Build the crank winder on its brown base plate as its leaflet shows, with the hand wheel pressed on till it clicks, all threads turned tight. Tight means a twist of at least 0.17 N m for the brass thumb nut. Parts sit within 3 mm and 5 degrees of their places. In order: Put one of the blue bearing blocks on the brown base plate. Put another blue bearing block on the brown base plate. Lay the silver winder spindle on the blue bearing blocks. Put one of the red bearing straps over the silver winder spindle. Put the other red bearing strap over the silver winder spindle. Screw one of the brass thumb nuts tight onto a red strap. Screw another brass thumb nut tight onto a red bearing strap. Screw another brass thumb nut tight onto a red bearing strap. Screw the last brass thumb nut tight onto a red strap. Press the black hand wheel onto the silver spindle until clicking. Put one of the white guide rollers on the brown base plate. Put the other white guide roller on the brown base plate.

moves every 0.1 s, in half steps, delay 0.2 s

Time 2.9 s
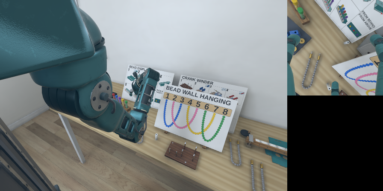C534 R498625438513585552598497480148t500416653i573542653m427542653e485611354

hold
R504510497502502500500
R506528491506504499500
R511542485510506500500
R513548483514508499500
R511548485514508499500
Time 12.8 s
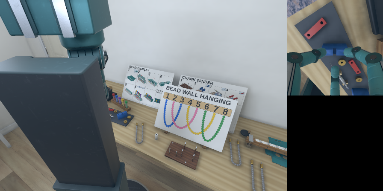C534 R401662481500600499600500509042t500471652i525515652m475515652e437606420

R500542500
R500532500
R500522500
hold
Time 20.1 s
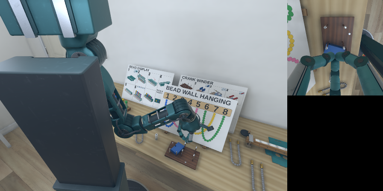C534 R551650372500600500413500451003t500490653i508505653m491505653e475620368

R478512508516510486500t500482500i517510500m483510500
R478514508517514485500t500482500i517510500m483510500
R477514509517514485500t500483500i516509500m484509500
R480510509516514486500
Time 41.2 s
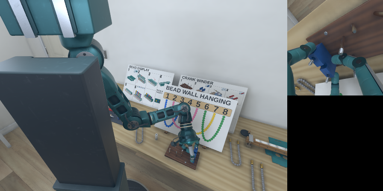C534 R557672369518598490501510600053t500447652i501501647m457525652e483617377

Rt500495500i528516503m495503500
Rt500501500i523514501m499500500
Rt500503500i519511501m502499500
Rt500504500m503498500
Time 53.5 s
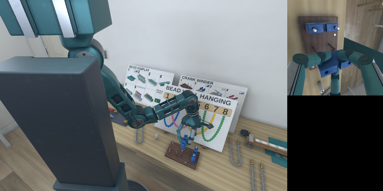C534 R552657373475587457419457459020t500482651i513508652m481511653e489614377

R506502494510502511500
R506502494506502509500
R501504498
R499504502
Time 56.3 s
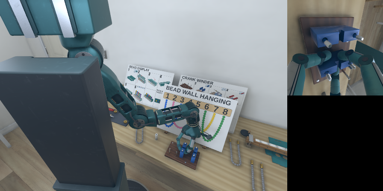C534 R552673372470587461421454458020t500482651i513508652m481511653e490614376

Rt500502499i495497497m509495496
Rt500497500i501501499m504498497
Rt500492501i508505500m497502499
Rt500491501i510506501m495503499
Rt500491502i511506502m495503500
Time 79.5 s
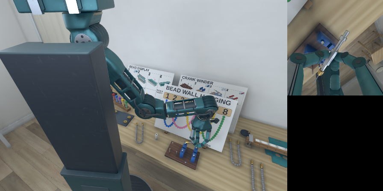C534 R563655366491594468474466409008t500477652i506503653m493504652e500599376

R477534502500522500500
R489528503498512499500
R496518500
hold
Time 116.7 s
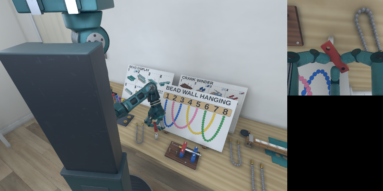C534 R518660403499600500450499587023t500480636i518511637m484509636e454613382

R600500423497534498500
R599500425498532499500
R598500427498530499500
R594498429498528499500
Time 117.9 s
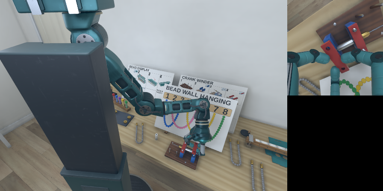C534 R564662366499600500500500600023t500480636i518511637m484509636e499600382

hold
hold
R502502501495506497500
R505504503490510494500
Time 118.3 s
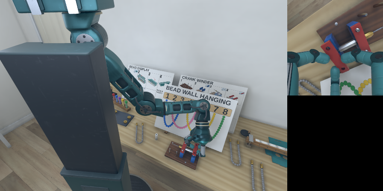C534 R565664366499600500500500600023t500480636i518511637m484509636e500599382

R503504502492508495500
R502504501
R499504502
R499504502
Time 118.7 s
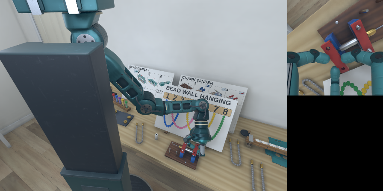C534 R566665366502600495505505600023t500480636i518511637m484509636e500599383

R498506499
R500508500
R500508500
R502508501
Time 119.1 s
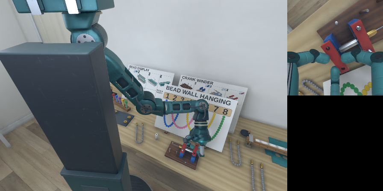C534 R565666366502600495505505600023t500480636i518511637m485509636e500599384

R501510498
R501510498
R501510498
R500508500
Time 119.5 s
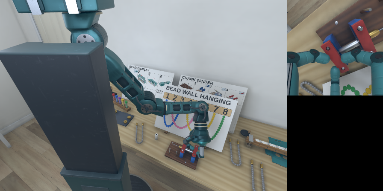C534 R566668366502600495505505600023t500480636i518511637m485509636e501599384

R500506500
hold
R500502500
hold
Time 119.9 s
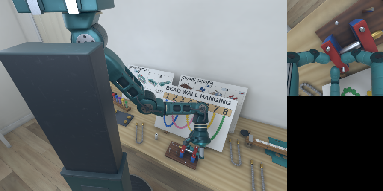C534 R566669366502600495505505600023t500480636i518511637m485509636e501598383

hold
Rt500501499i495497497m502499498
Rt500498500i499499499m498501500
Rt500495500i503502499m494504500
Rt500494501i505503500m493504501
Rt500495501m493504501
Ri504502501m496502501
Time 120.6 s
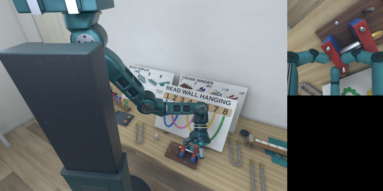C534 R566670366502600495505505600025t500479636i519511636m484509636e501598384

Rt500499500i503502501
Ri503502501
hold
hold
Ri502501502
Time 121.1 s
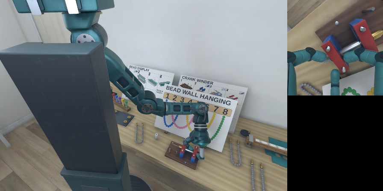C534 R566670366502600495505505600038t500473637i524514636m477514637e501598383

R500500500
R500488500
R500468500
R500454500i499499500
R500454500i498499499
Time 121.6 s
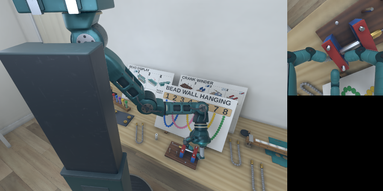C534 R566668366502600495506505600039t500473637i525515637m476514637e501598383

R497466501
hold
hold
hold
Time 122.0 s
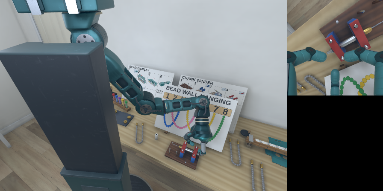C534 R566660366502600495506505600038t500473637i524514637m476514637e500599383

hold
Rt500498502i502501502m498501502
Rt500486511i512507511m488507511
Rt500469517i530517517m470517517
Rt500453514i540523514m460523514
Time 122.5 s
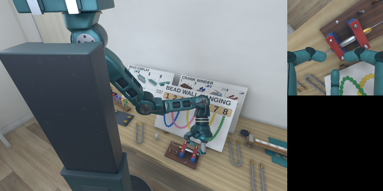C534 R566660366502600495505505600040t500472638i525514638m475514638e499599383

Rt500457505i537521505m463521505
Ri523513499m477513499
Rm489506498
Ri504502499
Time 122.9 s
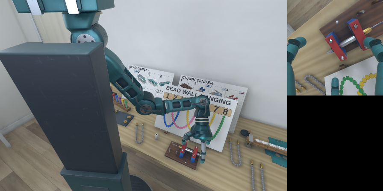C534 R566660366502600495505505600128t500427655i562536655m438536655e500599383

hold
R502484501
R503458499
R491446511499498502500t500508500i495497500m505497500
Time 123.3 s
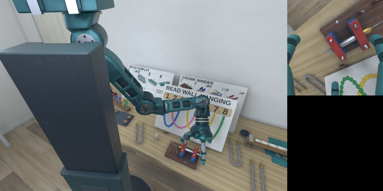C534 R566660366502600495505505600148t500416653i573542653m427542653e500599383

R468456532499494502500t500512500i491495500m510494500
R448482550500490504500t500511500i490494500m510494500
R435506559499486506500t500508499i491495499m509495499
R424524561499484506500t500505500i491495500m509495500
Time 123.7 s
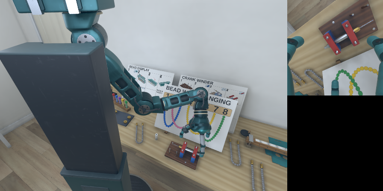C534 R562650370502600494502506600135t500425653i566538653m434538653e497601385

R412532561499482506500t500505500i491495500m509495500
R407530558499480506500t500505500i490494500m510494500
R408526553499480506500t500507500i490494500m510494500
R409520554498476503500t500508500i490494500m510494500
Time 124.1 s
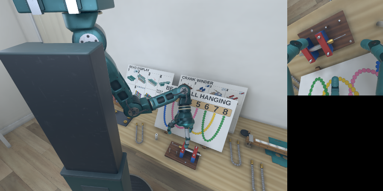C534 R545655383498600493490507599113t500433653i555532653m445532653e483607388

R405514558499470502500t500508500i490494500m510494500
R405510561497464501500t500508500i490494500m510494500
R408506560498458499500t500508500i490494500m510494500
R409504559500454500500t500508500i490494500m511494500
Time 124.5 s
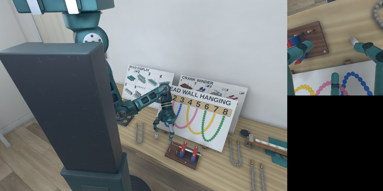C534 R526659395498600490471509595088t500442653i543525653m457525653e466612387

R403502557502450501500t500509500i489494500m511494500
R402504552502446504500t500512500i489494500m511494500
R404506544503446507500t500512500i489494500m510494500
R408508542502446508500t500512500i495497500m505497500
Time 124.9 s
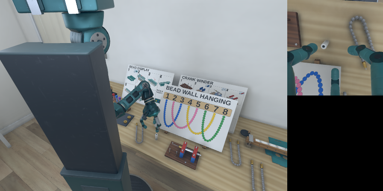C534 R506659407503599489440511580063t500453653i531518653m469518653e452613380

R408510546502444508500t500512500i495497500m504497500
R414512550504442509500t500512500
R426510555506446509500t500502499i494496498m506496498
R432508559507448507500t500502500i499500500m501499500
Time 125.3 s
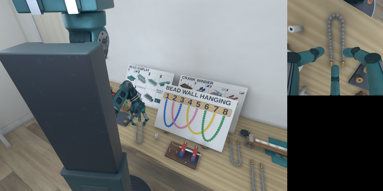C534 R487661417503600491414507550041t500468653i523513653m477514653e449612369

R434508565508450505500t500503500
R437508560508456505500
R444508548507464504500
R454512535507472504500
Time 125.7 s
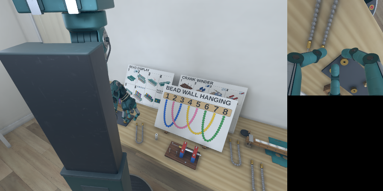C534 R473663429502600496401503515034t500473653i521512653m479512653e453612368

R466520524505480503500
R478522512502488504500
R490520505501494503500
R499514502
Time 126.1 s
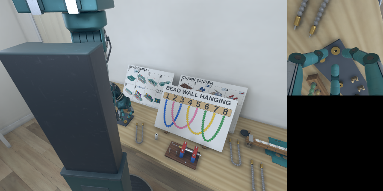C534 R464665435501600499400501498033t500475652i522512653m479512653e455612370

hold
R500502500
hold
R500500500
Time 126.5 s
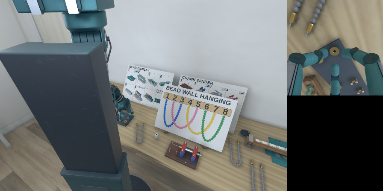C534 R463668436500600500400500495033t500475652i522512653m479512653e455612370

R500508500
R501522498501500498500
R501532498
R501534498
R500530500
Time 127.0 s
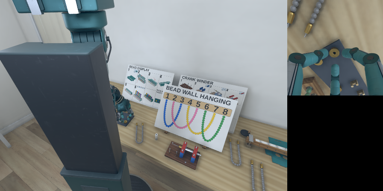C534 R463671435501600500400501495033t500475652i522512653m479512653e455612370

R500522500
R500512500
hold
hold
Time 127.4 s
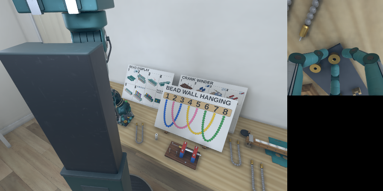C534 R463677435501600500400501495033t500475652i522512653m479512653e455612370

R500500500t500503500i497498500m503498500
Rt500505500i495497500m505497500
Rt500505500
Rt500505500i501500500m505497500
Rt500501500i499499500m501499500
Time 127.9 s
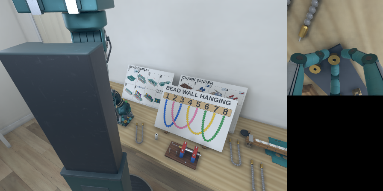C534 R463677435501600500400501495029t500477653i520511653m481511653e455612370

Rt500503498i495497497m505497497
Rt500507497i490494496m509495495
Rt500506497i493496497m508496496
Rt500504498i497498499m505497498
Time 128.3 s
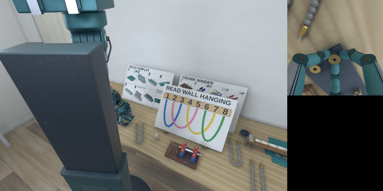C534 R463677435501600500400501495022t500480652i516509652m483510653e455612370

hold
hold
R502472504502502501500
R508444510503504502500
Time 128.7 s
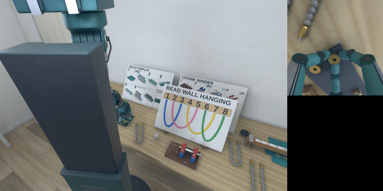C534 R463677435501600500400501495021t500480652i515509652m484509652e455612370

R523426524508510505500
R539420536514516508500t500505498i496497498m506496497
R554414538518520509500i497498498m505496497
R564410533519520507500i496497498m506496497
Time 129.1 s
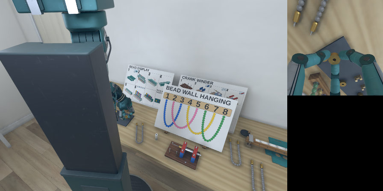C534 R467666439498600505400498500021t500480652i515509652m484509652e455612370

R575410523520520506500i495497498m506495497
R582416511518520502500t500506498i494496498m507495497
R594428497514518500500i494496497m507495496
R603442486509516496500i495496497m507495496
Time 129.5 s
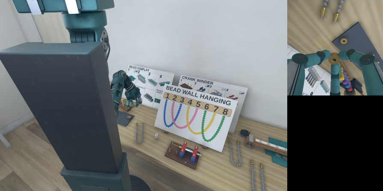C534 R478649445494598517401492512021t500480652i515509651m484509652e452613376

R607458475504514493500i495496497m507494496
R609468465501514491500i495496497m507494496
R607476454499512490500m506494497
R603480444498512492500m506494497
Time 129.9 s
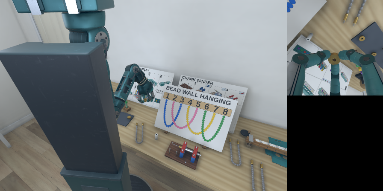C534 R499636442498597526403492523020t500480652i515508651m484509652e454613383

R600484438495512492500i495496498m506494497
R596488430494512491500i495496498m506494497
R591492422492510490500i495496497m506494496
R585494416491510492500i495496497m506494496
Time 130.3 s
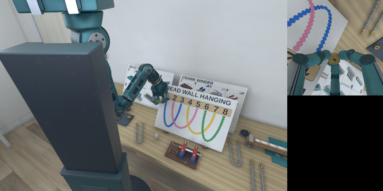C534 R521632431505597525405497532020t500480652i515508651m484509652e460612387

R578502412489510495500i495496497m506494496
R574510407488510497500i495496497m506494497
R567520405487510499500i495496497m506494497
R561528402487508501500i495496497m506494497
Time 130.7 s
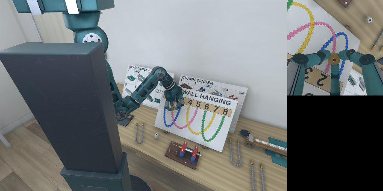C534 R542631411511598517408503539020t500480652i515508651m484509652e467611387

R553538401488506504500i495496498m506493497
R545546401487506506500t500507497i496496498m506493497
R536552400489506507500i496496498m506493497
R529552400489506507500i495496497m506493497
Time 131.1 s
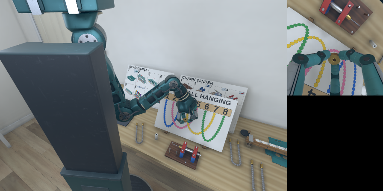C534 R554637389509599509410504544020t500480652i515508651m484509652e474610385

R521550407490506508500i495496497m506493496
R513546416493506507500i495496497m506493496
R506546430494506506500i496496498m506493497
R503544446i496496498m506493497
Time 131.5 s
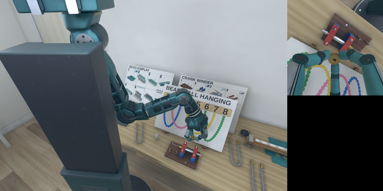C534 R559647369503600502412502548020t500480652i515508651m484509652e478609380

R501540468497502501500i496496498m506493497
R500536486i495496497m506493496
R498530499t500506497i497497498m505494497
R499522502t500505498i498498499m504495498
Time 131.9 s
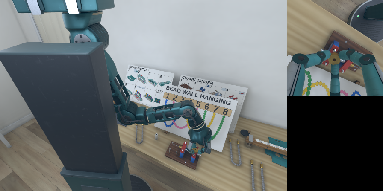C534 R560656359501600500413501550020t500481652i515509651m484509652e479609377

R499512502i498497499m504495498
Ri498497499m504495498
Ri498497499m504495497
Ri498497499m504495498
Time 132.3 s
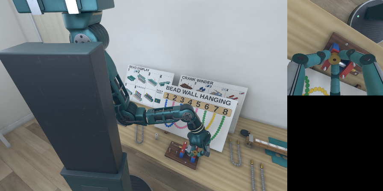C534 R560660359501600500413501550021t500480652i515509652m484510652e479609377

Ri498497499m504495498
R502500504499500502500i498497499m504495498
R503502507i498497498m504495497
R501504506499500502500i498497498m504495497
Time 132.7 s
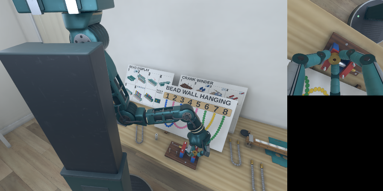C534 R559660359501600500413501550021t500480652i515509652m483510652e479609378

R501506503i498497498m504495497
R500504500i498497499m504495498
R500504500i498497499m504495498
R500504500i498497499m504495498
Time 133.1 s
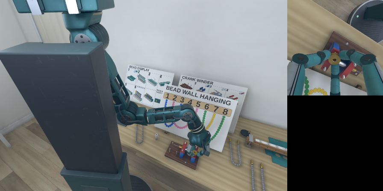C534 R560661360500600499413500550021t500480652i515509651m484509652e479609378

R500506500i498497499m504495498
R500506500i498497499m504495498
R500506500i498497499m504495498
Ri498497499m504495498
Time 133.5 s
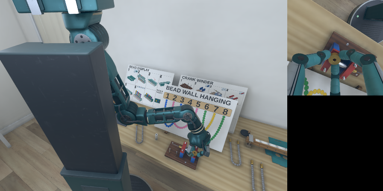C534 R560662360500600499413500550021t500480652i515509651m483510652e479609378

R498504499i498497499m504495498
R498502499502508501500i498497499m504495498
R498502499502522501500i498497499m504495498
R500500500500554500500i498497499m504495497
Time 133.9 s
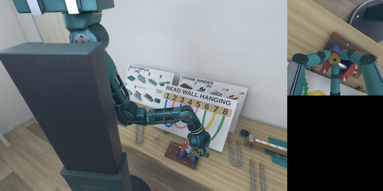C534 R560663360500600499413500550021t500481652i516509651m483510652e479609378

R500500500500584500500i498497499m505495497
R500500500500600500500i498497499m505494497
R501500498499602502500t500506498i497496499m506494497
R501500498499604502500i496496498m507493497
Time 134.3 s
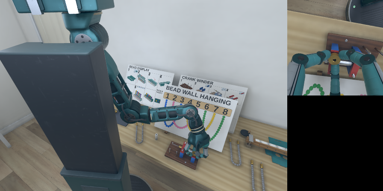C534 R560663360500600500437500577021t500481652i515509651m483510652e483608379

R501500498499604502500t500506497i495496497m507493496
R501500498500604500500i495496497m507493496
R499500497500596500500i495496497m507493496
R499498497499562502500i495496498m507493497
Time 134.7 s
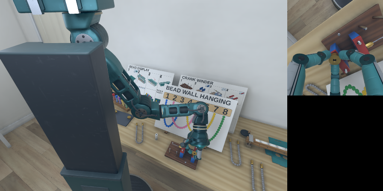C534 R560663360499600500506500600020t500481652i515509652m483510652e495602380

R499498497499524502500i495496498m506493497
Ri495496497m507493496
Ri494495497m507493496
R499500497503498499500t500504499i496497498m505495497
